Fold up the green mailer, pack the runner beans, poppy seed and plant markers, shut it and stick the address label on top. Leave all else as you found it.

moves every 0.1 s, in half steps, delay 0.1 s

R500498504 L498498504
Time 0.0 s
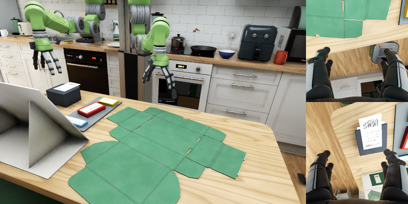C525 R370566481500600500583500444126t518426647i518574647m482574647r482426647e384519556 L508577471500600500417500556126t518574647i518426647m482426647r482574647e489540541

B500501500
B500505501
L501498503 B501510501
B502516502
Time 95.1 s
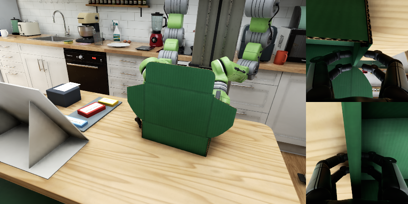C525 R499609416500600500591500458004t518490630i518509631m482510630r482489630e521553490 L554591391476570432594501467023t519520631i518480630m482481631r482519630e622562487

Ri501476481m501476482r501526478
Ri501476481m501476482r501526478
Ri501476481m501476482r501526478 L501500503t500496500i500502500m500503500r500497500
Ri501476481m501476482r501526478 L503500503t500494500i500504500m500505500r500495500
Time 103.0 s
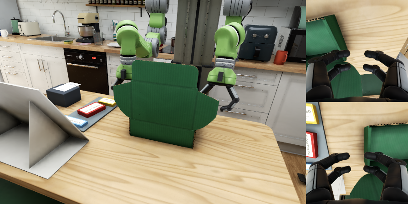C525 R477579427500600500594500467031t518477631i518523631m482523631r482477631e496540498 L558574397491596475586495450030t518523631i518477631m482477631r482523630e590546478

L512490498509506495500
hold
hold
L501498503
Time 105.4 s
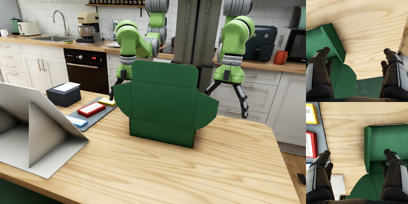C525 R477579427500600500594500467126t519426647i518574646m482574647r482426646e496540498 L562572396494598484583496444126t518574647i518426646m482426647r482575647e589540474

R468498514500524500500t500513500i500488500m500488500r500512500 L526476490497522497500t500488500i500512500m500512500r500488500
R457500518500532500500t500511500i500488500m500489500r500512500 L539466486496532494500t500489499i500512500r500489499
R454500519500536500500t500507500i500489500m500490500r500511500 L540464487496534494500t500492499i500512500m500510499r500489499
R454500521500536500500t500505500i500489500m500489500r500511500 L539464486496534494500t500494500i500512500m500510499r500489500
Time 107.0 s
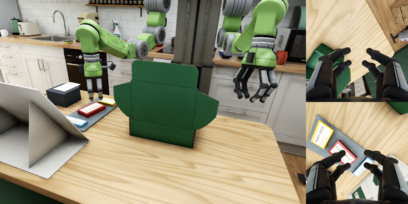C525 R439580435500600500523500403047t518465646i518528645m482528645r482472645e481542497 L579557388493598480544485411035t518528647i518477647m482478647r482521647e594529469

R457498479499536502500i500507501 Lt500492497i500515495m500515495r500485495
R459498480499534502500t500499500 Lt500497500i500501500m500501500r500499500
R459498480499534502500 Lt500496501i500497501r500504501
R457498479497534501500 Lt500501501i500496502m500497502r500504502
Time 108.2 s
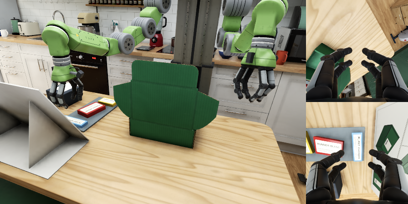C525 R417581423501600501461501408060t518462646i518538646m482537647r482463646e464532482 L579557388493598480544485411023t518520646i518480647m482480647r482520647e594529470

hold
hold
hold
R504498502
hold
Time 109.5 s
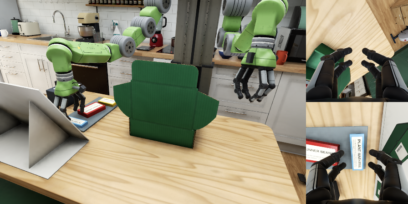C525 R417597423501600501462501408060t518462646i518538646m482538647r482463646e465536483 L579557388493598480544485411023t518520646i518480647m482480647r482520647e594529470

R504522502
R503506503
hold
hold
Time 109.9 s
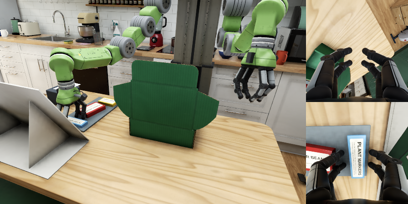C525 R417603423500600501462501408060t518462646i518538646m482538647r482463646e465537483 L579557388493598480544485411023t518520646i518480647m482480647r482520647e594529470

hold
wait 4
Rt500506500i500495500m500494500r500505500
Rt500511500i500489500m500489500r500511500
Rt500512500i500488500m500488500r500512500
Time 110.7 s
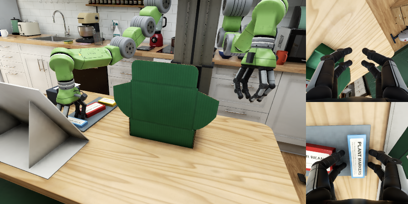C525 R417603423500600500462500408054t518465647i518535647m482535647r482465646e465537484 L579557388493598480544485411023t518520646i518480647m482480647r482520647e594529470

Rt500512500i500488500m500488500r500512500
Rt500500499i500498499m500496498r500502499
Rt500506498i500490497m500490497r500508497
R505476504500498500500t500507498i500489497m500489497r500510497
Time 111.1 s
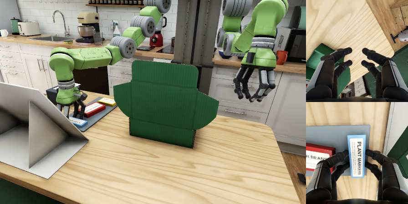C525 R417603423500600500462500408038t518473646i518527646m482527646r482473646e465537484 L579557388493598480544485411023t518520646i518480647m482480647r482520647e594529470

R511434505500496500500t500510498i500488497m500488497r500512497
R531418509500488500500t500510498i500487497m500487497r500514497
R559434515500476500500t500511497i500485496m500486496r500515496
R579454519500468500500t500511497i500484496m500484496r500516496
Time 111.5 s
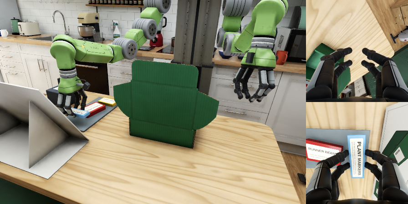C525 R422591424500600500468500405035t518475646i518526646m482526646r482475646e467539485 L579557388493598480544485411023t518520646i518480647m482480647r482520647e594529470

R585464520502464501500t500512496i500482495m500483495r500517495
R585466520503464499500t500513496i500481494m500481495r500518495
R585468520503464497500t500514495i500480493m500480494r500519494
R583468519503464499500t500515495i500479493m500479493r500520493
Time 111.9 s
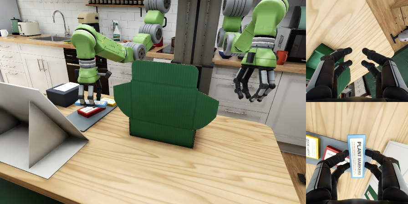C525 R440583428499600499494499400034t518475646i518525646m482525646r482475646e478545490 L579557388493598480544485411023t518520646i518480647m482480647r482520647e594529469

R584470517501464498500i500477492m500478492r500522492
R584474512501464498500t500516494i500476492m500476492r500523492
R583480505503464499500
R584486497503464499500
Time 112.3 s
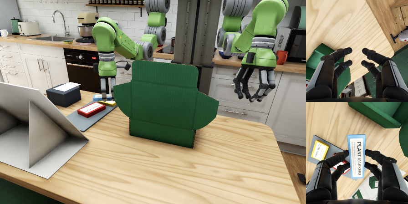C525 R458577430499600499521499402034t519476646i518525646m482525646r482475646e487544496 L579557388493598480544485411023t518520646i518480647m482480647r482520647e594529469

R583492490501464498500
R581496485501464498500
R580498482501464498500
R580500482501464498500
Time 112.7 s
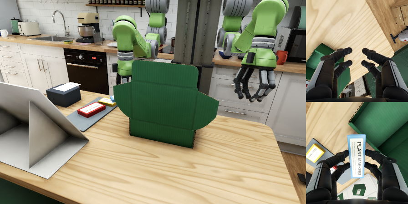C525 R476576427499600500547500412034t519476646i518525646m482525646r482475646e495542497 L579557388493598480544485411023t518520646i518480647m482480647r482520647e594529469

R579498484501464498500
R577498483500464500500
R577498483500466500500
R580498482499466497500
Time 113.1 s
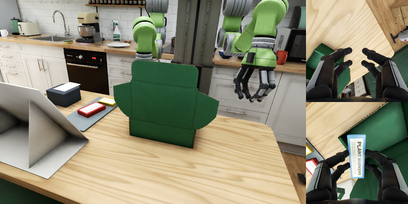C525 R493576423499600501569501428034t519476646i518525646m482525646r482475646e501541495 L579557388493598480544485411023t518520646i518480647m482480647r482520647e594529469

R578498481499464497500
R577502479500466500500
R577504474498466499500
R576510470498464499500
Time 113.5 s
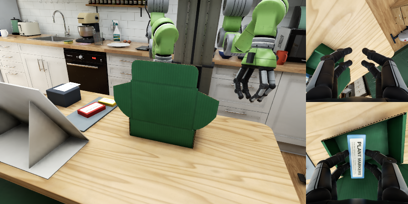C525 R511577418499600501586501448034t519476646i518525646m482525646r482475646e507540491 L579557388493598480544485411023t518520646i518480647m482480647r482520647e594529469

R575514463498464499500
R557512468498474499500
R527504488499488497500t500517494i500475491r500524491
hold
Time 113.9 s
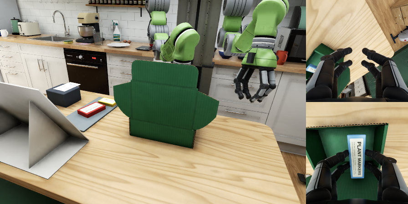C525 R525580410499600501595501469034t519476646i518525646m482525646r482476646e514539484 L579557388493598480544485411023t518520646i518480647m482480647r482520647e594529469

R496498505
hold
hold
hold
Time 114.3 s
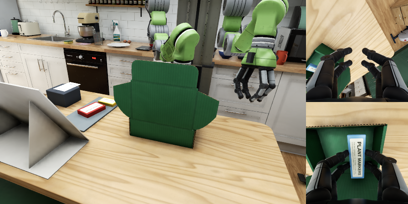C525 R525579411500600500595500469033t519476646i518525646m482525646r482476646e514540483 L579557388493598480544485411023t518520646i518480647m482480647r482520647e594529469

hold
R497498501
hold
hold
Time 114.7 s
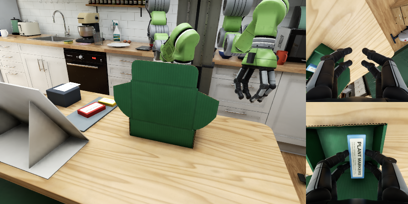C525 R525580410500600500595500469033t519476646i518525646m482525646r482476646e514540483 L579557388493598480544485411023t518520646i518480647m482480647r482520647e594529469

hold
R498540504
R498582504500498500500
R498596504
R500588504
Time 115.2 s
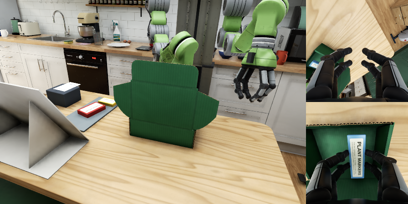C525 R525588410500600501595500469033t519476646i518525646m482525646r482476646e514544484 L579557388493598480544485411023t518520646i518480647m482480647r482520647e594529469

R500568504
R500544504
R498520504
hold
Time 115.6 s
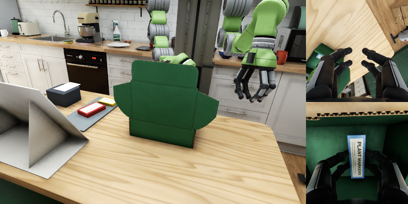C525 R525604410500600501595500470033t519476646i518525646m482525646r482476646e514550486 L579557388493598480544485411023t518520646i518480647m482480647r482520647e594529469

R499498502
hold
Rt500513496i500481494m500482495r500518494
Rt500504499i500493499m500494499r500506499
Rt500499500i500501500m500501500r500499500
Rt500499500i500501500r500499500
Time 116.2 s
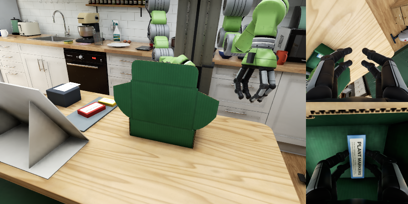C525 R525605410500600500595500470035t519475646i518526647m482526647r482475646e514550486 L579557388493598480544485411023t518520646i518480647m482480647r482520647e594529469

Rt500499500i500501500m500501500r500499500
Rt500498500i500501500m500502500r500498500
Rt500497500i500503500m500503500r500497500
hold
Rt500498500r500498500
Rr500498500
R499494502t500499500i500501500m500501500
R499464502t500499500
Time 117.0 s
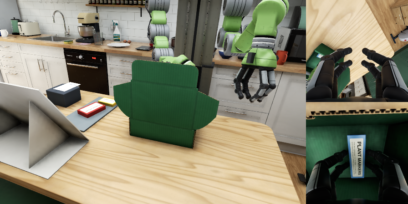C525 R525605410500600500595500470045t519470646i518530647m482530647r482470646e514550486 L579557388493598480544485411023t518520646i518480647m482480647r482520647e594529469

R498432504
R498418504
R498416504
R499414502
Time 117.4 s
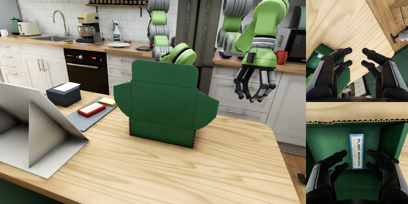C525 R525593411500600500595500470046t519469646i518531647m482531647r482469646e514547486 L579557388493598480544485411023t518520646i518480647m482480647r482520647e594529469

R499420502
R499450502
Re501480498 Le499502497
hold
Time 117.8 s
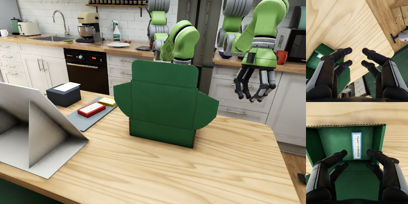C525 R525577410500600500595500470046t519469646i518531647m482531647r482469646e514539483 L579557388493598480544485411023t518520646i518480647m482480647r482520647e594529469

hold
R459500519500502500500t500497500i500503500m500503500r500497500
R417500536500506500500t500491500i500509500m500508500r500491500
R399502541500510500500t500487500i500514500m500513500r500486500
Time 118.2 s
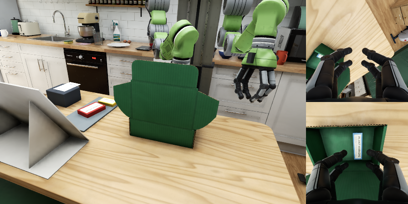C525 R522577412500600500595500469047t519468646i518532647m482532647r482469646e513538485 L579557388493598480544485411023t518520646i518480647m482480647r482520647e594529469

R399502541500510500500t500484500i500517500m500517500r500483500
R402504540500508500500t500487500i500514500m500515500r500486500
R402504540501508503500t500492500
R403504538501510503500
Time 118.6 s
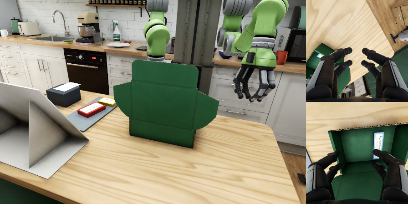C525 R500578420501600499593499463082t519451647i518549647m482549647r482451647e504541493 L579557388493598480544485411023t518520646i518480647m482480647r482520647e594529469

R404504539502510501500
R404502541502508501500
R402502540502508501500
R402504540499508502500
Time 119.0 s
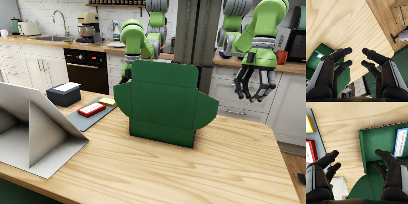C525 R479579429500600500590500457089t519447647i518553647m482553647r482448647e497542500 L579557388493598480544485411023t518520646i518480647m482480647r482520647e594529469

R404504539499508502500
R404502539502510501500
R404502539502510501500
R404502539501508503500
